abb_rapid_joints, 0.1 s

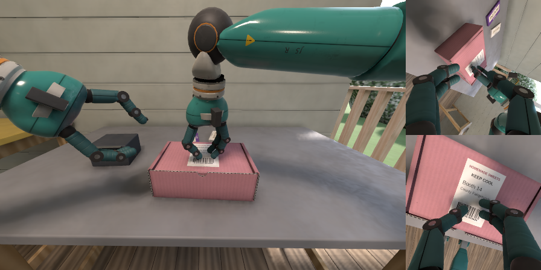R joints 80 30 -63 91 -117 91 -39, 501 -7 96, 22 3 -98, 38 -92 6, 19, tips 0 -18 145, 12 18 147, -12 18 146. L joints 45 77 -43 132 -121 38 36, 448 139 167, 53 -60 -60, 56 -29 78, 50, tips 0 34 145, 12 -33 147, -12 -33 146. Torso joints 475. Base. Head 0 22. Camera 201 0 265, 93 0 -37, 0 -100 0
T_ROB_R: MoveAbsJ [80.5,29.6,-62.8,91.3,-116.6,90.9,-38.8], vmax, fine, tool0;
T_ROB_R: g_MoveTo 18.9;
T_ROB_R: Set_thumb [0.0,-18.2,145.2];
T_ROB_R: Set_index [11.5,18.0,146.7];
T_ROB_R: Set_middle [-11.5,17.6,145.5];
T_ROB_L: MoveAbsJ [44.9,76.8,-42.5,132.1,-121.3,38.0,36.4], vmax, fine, tool0;
T_ROB_L: g_MoveTo 49.5;
T_ROB_L: Set_thumb [0.0,33.9,145.5];
T_ROB_L: Set_index [11.5,-32.8,146.6];
T_ROB_L: Set_middle [-11.5,-32.8,146.4];
Set_torso [475.0];
Set_base [0.0,0.0,0.0];
Set_head [0.0,22.0];

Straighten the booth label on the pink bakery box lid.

T_ROB_R: MoveAbsJ [79.9,29.5,-63.2,93.7,-116.8,91.6,-36.5], vmax, fine, tool0;
T_ROB_R: g_MoveTo 19.6;
T_ROB_R: Set_thumb [0.0,-19.3,145.3];
T_ROB_R: Set_index [11.5,17.3,146.9];
T_ROB_R: Set_middle [-11.5,18.4,146.2];
T_ROB_L: MoveAbsJ [50.2,81.5,-46.0,128.7,-108.3,36.5,19.8], vmax, fine, tool0;
T_ROB_L: g_MoveTo 49.4;
T_ROB_L: Set_thumb [0.0,34.0,145.4];
T_ROB_L: Set_index [11.5,-32.7,146.5];
T_ROB_L: Set_middle [-11.5,-32.7,146.3];
Set_base [-0.1,0.1,0.0];
